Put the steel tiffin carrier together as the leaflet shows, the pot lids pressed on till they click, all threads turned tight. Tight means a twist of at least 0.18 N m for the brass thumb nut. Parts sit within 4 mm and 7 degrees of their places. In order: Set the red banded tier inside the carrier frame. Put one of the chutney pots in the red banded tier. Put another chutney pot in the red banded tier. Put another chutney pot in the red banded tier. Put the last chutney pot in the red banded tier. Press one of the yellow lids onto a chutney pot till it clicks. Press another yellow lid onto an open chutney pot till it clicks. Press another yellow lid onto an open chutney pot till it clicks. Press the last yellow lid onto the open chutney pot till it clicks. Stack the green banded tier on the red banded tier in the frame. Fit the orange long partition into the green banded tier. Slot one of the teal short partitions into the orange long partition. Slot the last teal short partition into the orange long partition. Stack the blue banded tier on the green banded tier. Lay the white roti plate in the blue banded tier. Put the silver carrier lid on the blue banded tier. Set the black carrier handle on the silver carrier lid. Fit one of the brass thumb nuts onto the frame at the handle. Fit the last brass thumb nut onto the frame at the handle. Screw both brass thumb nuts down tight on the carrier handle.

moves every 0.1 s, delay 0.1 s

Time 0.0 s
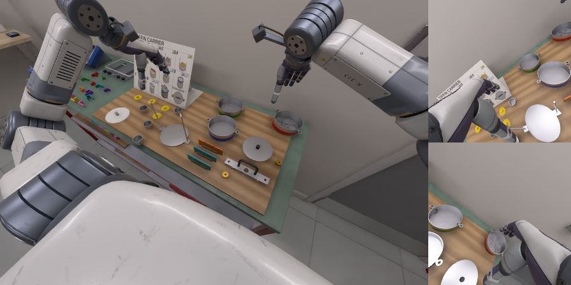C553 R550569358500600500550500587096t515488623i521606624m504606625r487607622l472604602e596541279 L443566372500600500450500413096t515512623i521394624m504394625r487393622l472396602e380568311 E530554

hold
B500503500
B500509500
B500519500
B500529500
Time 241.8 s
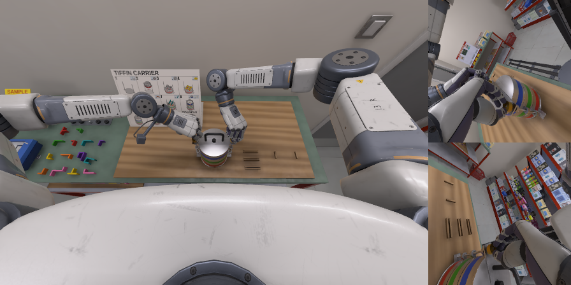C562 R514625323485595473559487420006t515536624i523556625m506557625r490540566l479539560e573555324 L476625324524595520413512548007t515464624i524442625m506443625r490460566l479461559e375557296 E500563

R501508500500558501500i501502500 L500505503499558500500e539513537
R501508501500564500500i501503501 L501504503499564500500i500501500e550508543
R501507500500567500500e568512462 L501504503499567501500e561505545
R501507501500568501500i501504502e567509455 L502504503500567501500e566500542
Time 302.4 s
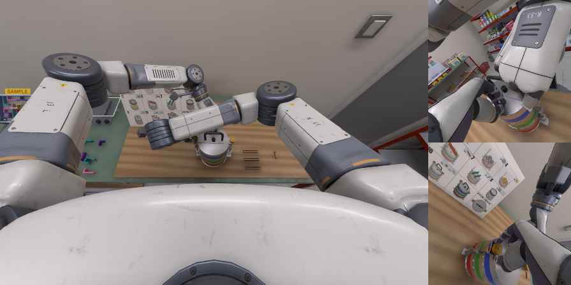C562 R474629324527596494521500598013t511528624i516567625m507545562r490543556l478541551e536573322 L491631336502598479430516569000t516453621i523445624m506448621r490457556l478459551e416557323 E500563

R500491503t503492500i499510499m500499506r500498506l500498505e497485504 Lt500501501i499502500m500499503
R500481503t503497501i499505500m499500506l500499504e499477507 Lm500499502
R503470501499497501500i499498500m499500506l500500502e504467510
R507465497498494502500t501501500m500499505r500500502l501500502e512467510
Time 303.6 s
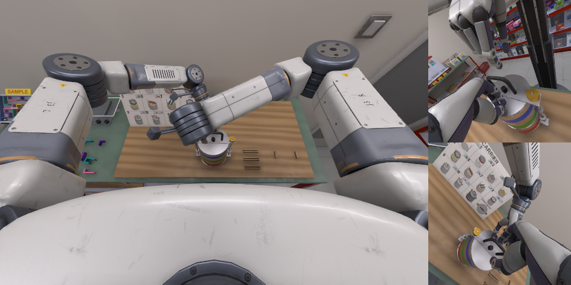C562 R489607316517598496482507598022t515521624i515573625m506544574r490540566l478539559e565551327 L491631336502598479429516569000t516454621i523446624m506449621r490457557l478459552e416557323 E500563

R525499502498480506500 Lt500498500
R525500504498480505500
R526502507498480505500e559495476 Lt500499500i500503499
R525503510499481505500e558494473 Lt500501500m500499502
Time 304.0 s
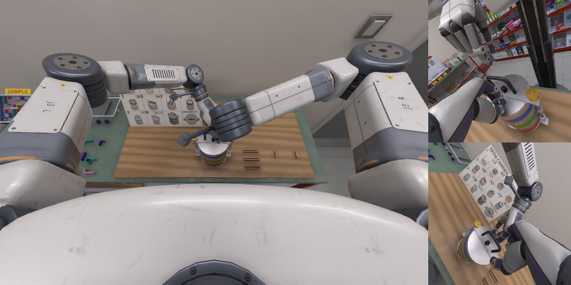C562 R499606316511599497456507589022t515521624i515573625m506544574r490540566l478539560e587550320 L491631336502598479429516569000t516453621i523446624m506449621r490457556l478459551e416557323 E500563

R525505512499481505500 Li500502500
R525507514500480505500 Lt500501501i499502500
R524507516500481505500 L496518500t500498500i499503500m500500502
R522511517500483505500 Lt500497499i499503499
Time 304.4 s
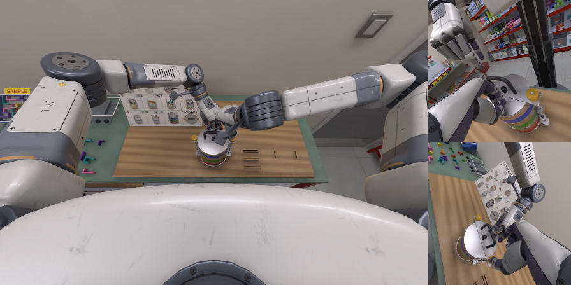C562 R508607319505600499434504575022t515521624i515573625m506544574r490540566l478539560e607548308 L491630336502598479429516569000t516454621i523446624m506449621r490457556l478459551e416556323 E500563

R517516515500487504500
R511522512500491502500 Lt500499500i499502499m500499502
R505534507500495501500 Lt500500501
R501544505e498521499
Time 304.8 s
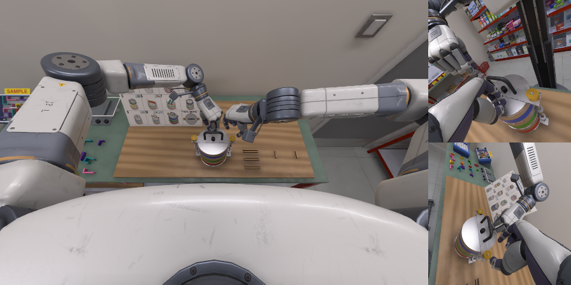C562 R514612323501600500423501564022t515521624i515573625m506544574r490540566l478539560e614550301 L491630336502598479429516569000t516454620i523446624m505449621r490457556l478459551e415556323 E500563

R500542503
R500531503
R500518503
hold
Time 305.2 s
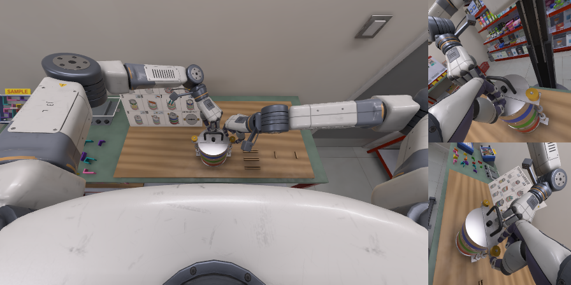C562 R514628324500600500422500562022t515521624i515573625m506544574r490540566l478539560e613559300 L491631336502598479429516569000t516453621i523446624m505449621r490457556l478459551e416557323 E500563

R500502503 Lt500502501i500502500m501498503
hold
hold
R501501504t500504500i500495500 Lt499503501i499501500
R502502505499499500500 Lt499504501m500497503
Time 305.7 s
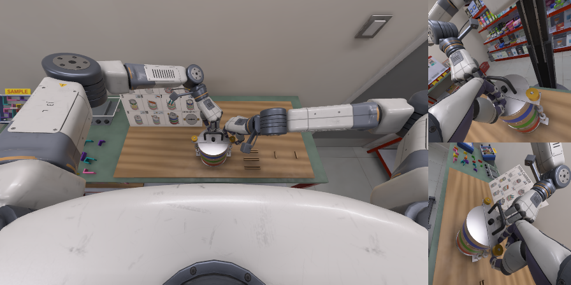C562 R514629324500600500422500562022t515521624i515572625m506544574r490540566l478539560e613559300 L491631336502598479429516569000t517453621i524446624m506449621r490457556l478459551e416557323 E500563

Rt500504500i500495500 Lt499504502i499500500r500500501l501500501
Rt500504500i500495500 Lt499503501i500501500
Ri500495500 Lt500501501m500498503
Rt500504500i500495500 Li499502499r499500499
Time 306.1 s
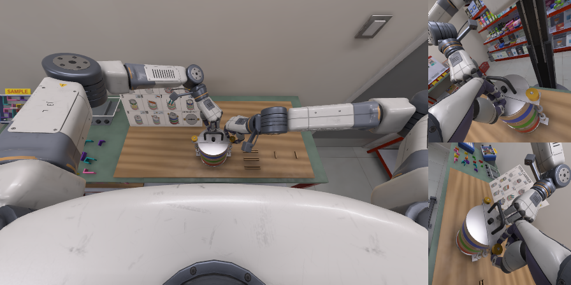C562 R515629324500600500421500561014t515526624i515566626m506544574r490540566l478539560e614559300 L491631336502598479429516569000t516454621i523446624m506449621r490457557l478459551e416557323 E500563

Rt500501500i500498500 Lt500500501i499502500
Rt500508498i501491497m500500499r500500499l501500499 Ll500500499
Rt501516495i502483494m500500497r500500497l501500497 Lm500499502
R500501503500504500500t502520493i504479492 Lt500502501m500498503r500499500
R501501503500510500500m500500497r500500497l501500497 Lt500504501i500501500m501497503
R500501503500516501500t501520494i503479493m500500497r500500497 Lt499506502i500499500m501496503r500500501l501500501
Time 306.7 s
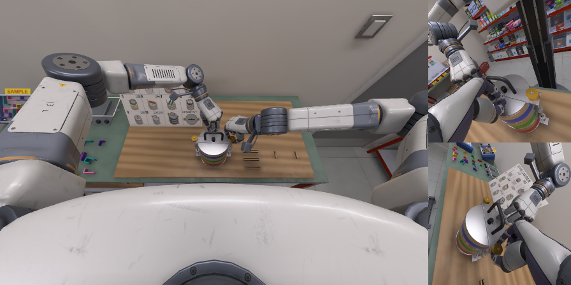C562 R515629324500600500425500566010t516529624i517564625m506544571r490540563l479539557e614560300 L491631336502598479429516569000t516454621i523446624m506449621r490457556l478459551e416557323 E500563

R500501504500518501500t501513497i501485496m500500497r500500497l500500498 Lt499507502r500501502l501500502
R500501503499519500500t501507499i500491498m500500497r500500497l500500498 Lt499505502r500501502l501501502
R500501503499519500500t502508498m500500497r500500497l500500498 Lt499502501i499502500m500498503l500500501
R500501503500518500500t503509498i501491497m500500497l500501498 Lt500498499i499504499m500500502r500500499
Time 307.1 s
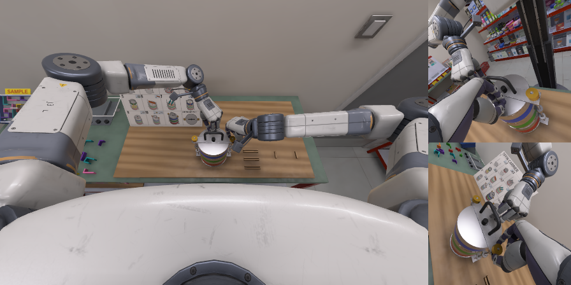C562 R515629324499600499443500582010t513528624i516563625m506544567r490540559l479540554e611565300 L491631336502598479429516569000t516454620i523446624m506449621r490458558l478459553e416557323 E500563

R500501503500518500500t504510498m500500497r500501498l500501498e489510507 Lt500496499r500499498l500499499
R500501502500516499500i501490497m500500497l500501498 Lt500497499
R500501503499512499500t504512497i501488497m500501498r499501498 Ll500500499
R500501503500508500500t505514496i502486496r499501499l500501499
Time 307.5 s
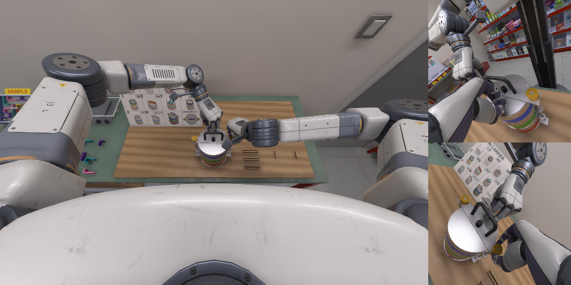C562 R515629324500600500460500592010t513529624i516563625m506544564r490541557l478541552e609568302 L491631336502598479429516569000t516454620i523446624m506449621r490457557l478458552e416557323 E500563

R500501503500506500500t505516495i502484495 Lt500498500m500499502r500500499
R500501503500506500500t506519494i503483494r500502499
R500501503499506500500t506520494i503481493 Lt500499500i499503499
R500501503499506500500
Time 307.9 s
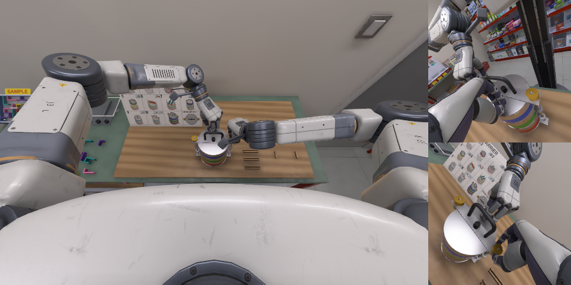C562 R515629324499600500469500595010t513529624i517562625m506545563r490543556l478542551e606571303 L491631336502598479429516569000t516453621i523446624m506449621r490457556l478459551e416557323 E500563

R500501503500506500500
R500501503500507500500t507520493
R500501503500507500500
R500501503499506500500
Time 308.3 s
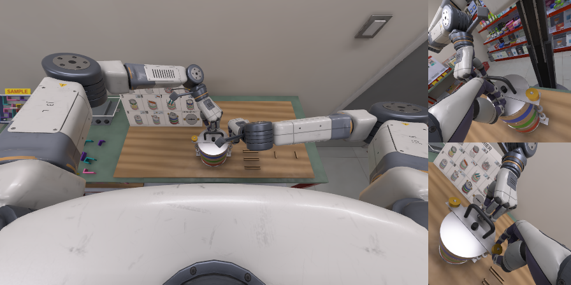C562 R515629324499600500477500597009t514529624i517562625m506545563r490543556l478542551e605572304 L491631336502598479429516569000t516453620i523446624m506449621r490457556l478459551e416557323 E500563

R499501503499506499500
R499501503499509499500
R500501503500513500500e486505507
R500501503500517500500 Lt500498500
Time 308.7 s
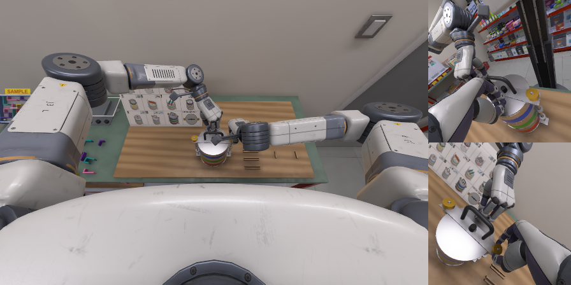C562 R515629324499600500488500599009t514529624i517562625m506545563r490543556l478542551e601574306 L491631336502598479429516569000t516453620i523446624m506449621r490457556l478459551e416557323 E500563

R500501503500519500500t508520493 Lm500500502
R499501503499515500500
hold
R500501503500503500500 Lt500499500m500499502
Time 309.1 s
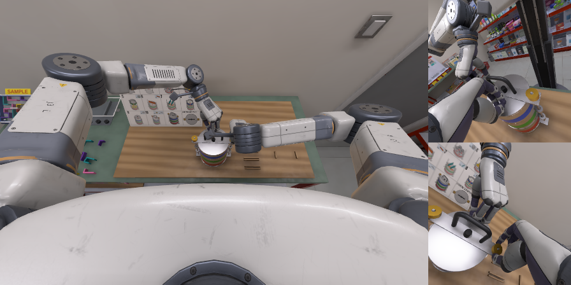C562 R515629324499600500507500600009t514529624i517562625m506545563r490543556l478542551e597578308 L491631336502598479429516569000t516453621i523446624m506449621r490457556l478459551e416557323 E500563

Lt500501500
Li499503500
Rt506515495i501486495
R499501503499501499500t502505499i500495499 Lt500498500i499503499m500499502
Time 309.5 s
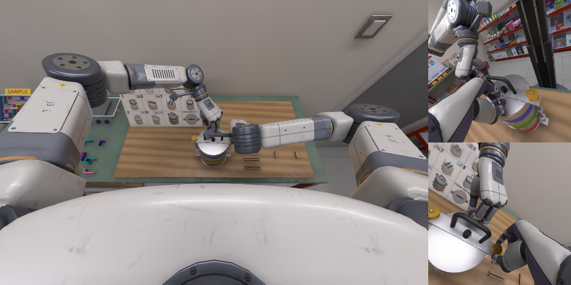C562 R515629324499600500508500600010t515529624i517562625m506545563r490543556l478542551e596578308 L491631336501598479429516569000t516454620i523447624m505449621r490457556l478459551e416557323 E500563

R499501503499502499500t499499500i500501500
R499502502499503499500t500497500i501503500
R499502502499503500500t500496500i500505500 Lt500499500
R500502503499503500500t500493500i499509500m500499505r500498504l500498504
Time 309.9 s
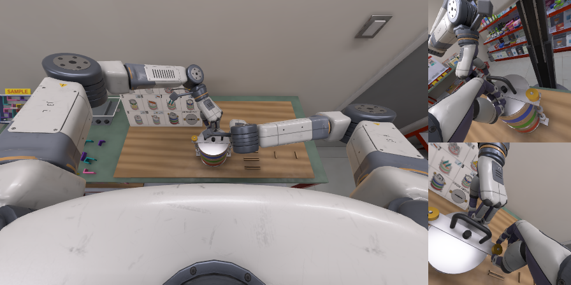C562 R515629324500600500511500599015t515526624i517566626m506545563r490543556l478542551e595579308 L491631336502598479429516569000t516453621i523446624m505449621r490457556l478459551e416557323 E500563

R500501503500500500500t500495500m500498507r500499503l500499503 Lt500499500
R500501503500483500500i499503500m500499507r500498506l501498506
R500501503500463500500i499500500m500500506r500500504l501499504e533474488
R501501503500450500500r500500504l501499504
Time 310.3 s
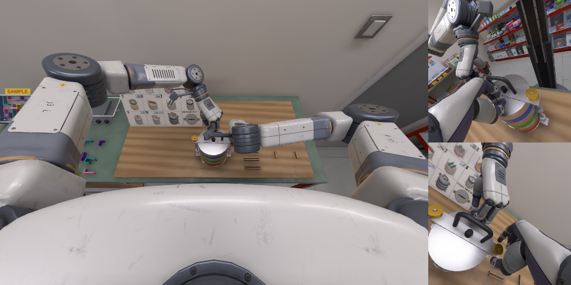C562 R515629324500600500492500600022t515521624i516572626m506543571r490541562l479539557e600575306 L491631336502598479429516569000t516453620i523446624m505449621r490457556l478459551e416557323 E500563

R501501502500447500500r500500502
R501501502499447500500m500500501r500500502l500500502e532466482
R500501503499450500500
R500500504500466501500m500500501r500499501
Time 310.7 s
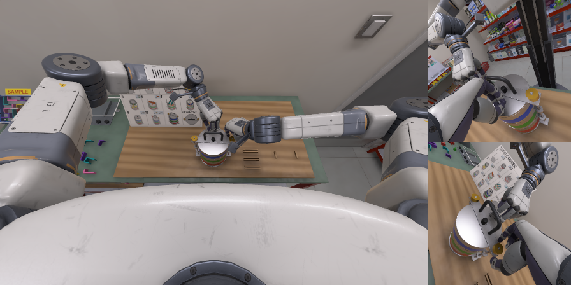C562 R515629324502600500430502571022t515521624i515572626m506543574r490541565l479539559e612562301 L491631336501598479429516569000t516453620i523446624m505449621r490457556l478459551e416557323 E500563

Rr500499501
hold
hold
hold
hold
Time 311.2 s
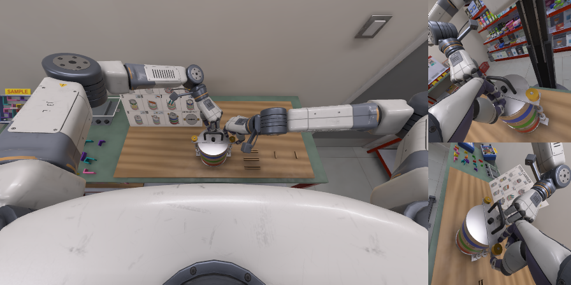C562 R515629324501600501421500562022t515521624i515572625m506543574r490540566l478539560e614560300 L491631336502598479429516569000t516453620i523446624m505449621r490457556l478459551e416557323 E500563

Ri500498499
hold
R500500502
hold
R500501503i500501501
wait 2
R500501504499500501500t500504501i500494500
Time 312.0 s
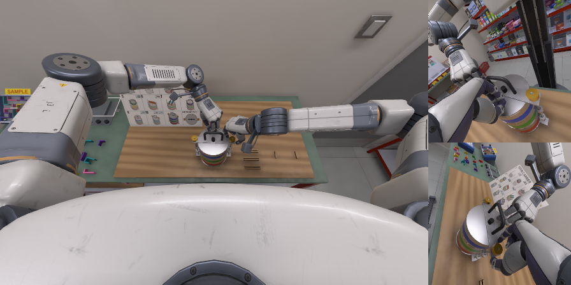C562 R515629324501600501421500562022t515521624i515573626m506543574r490540566l478539560e614560300 L491631336502598479429516569000t516453620i523446624m505449621r490457556l478459551e416557323 E500563

hold
Rt500505500i500493499
R500502504t500506500i500494500
Rt500505500i500495500
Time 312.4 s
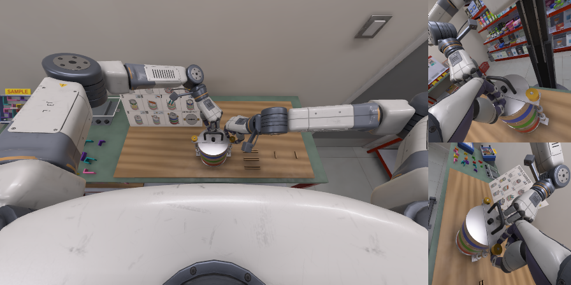C562 R515629324500600500421500562014t515525625i515566625m507543574r490540566l478539560e614560300 L491631336502598479429516569000t516453620i523446624m505449621r490457556l478459551e416557323 E500563

R500502503t500505500i500495500
Rt501505499i501495499
Rt501513496i502487496m500500498r500500498l500501498
Rt502520493i504480492m500500497r500500497l501500497
Rt502521493i504479492m500500497r500500497l501501497
Rt502522493i504478492m500500497r500500497l501501497
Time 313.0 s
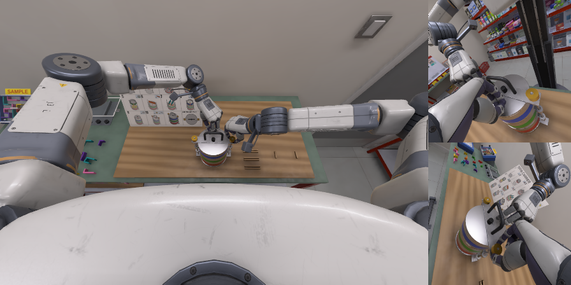C562 R515629324500600500421500562009t515529624i516563625m507543572r490540563l479539557e614560299 L491631336502598479429516569000t516453620i523446624m505449621r490457556l478459551e416557323 E500563

R499501502499506500500m500500497r500500497e498501502
R499501502499513500500m500500497r500500497l500500498
R499501502499518500500m500500497r500500497l500500498
R499501502500519500500
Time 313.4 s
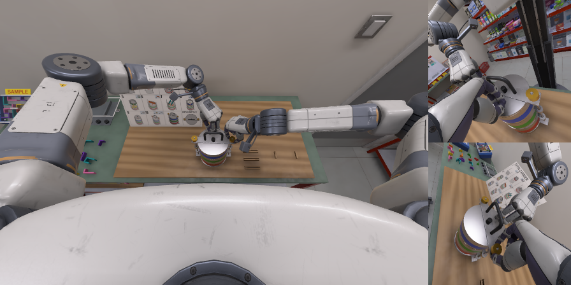C562 R515629324500600500426500568009t514529624i519562626m507543569r490540560l479540555e613561300 L491631336501598479429516569000t516453620i523446624m505449621r490457556l478459551e416557323 E500563

R499501502500519500500t505522493m500500497r500501498l500501498
R500501502500518500500
R500501503500518500500t509522493m500500497r500501498l500501498
R500501503500519500500e490511507
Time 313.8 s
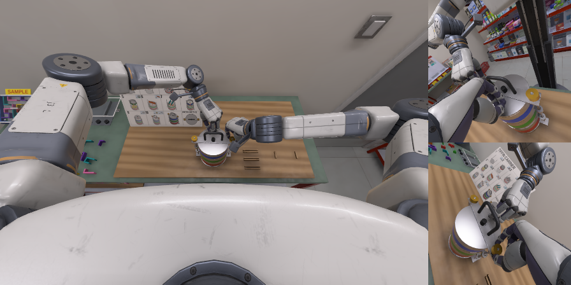C562 R515629324499600500447500585008t511530624i520561626m507543565r490541557l478541552e610567301 L491631336502598479429516569000t516453620i523446624m505449621r490457556l478459551e416557323 E500563

R500501503500519500500t511522493m500501499r499501499
R500501503499518500500
R499501503499514500500
R499501503500510500500t512523492m500501499r500501499
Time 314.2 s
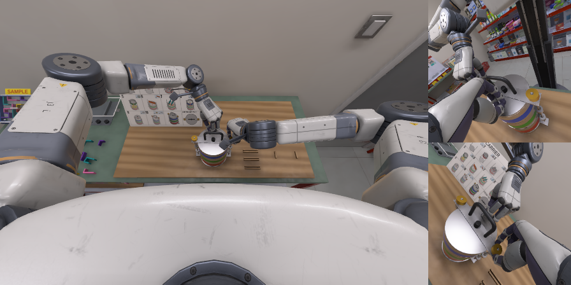C562 R515629324499600500469500595009t511529624i520561626m507544563r490542556l478542551e606571303 L491631336502598479430516569000t516453620i523446624m505449621r490457556l478459551e416557323 E500563

R499501503500507500500
R499501503500506500500
R499501503499506500500t512523492r500501500
R499501503500506499500
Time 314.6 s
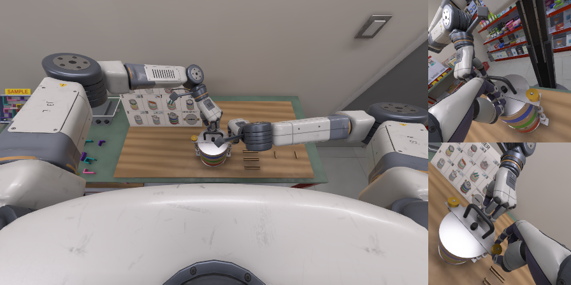C562 R515629324499600500479500598009t513529624i520561626m507545562r490543556l478542551e604573304 L491631336501598479430516569000t516453620i523446624m505449621r490457556l478459551e416557323 E500563

R499501503500506499500
R499501503500506500500t512523492i499479491
R499501504499506500500
R499501504499506500500t511523492i501480492e494500505
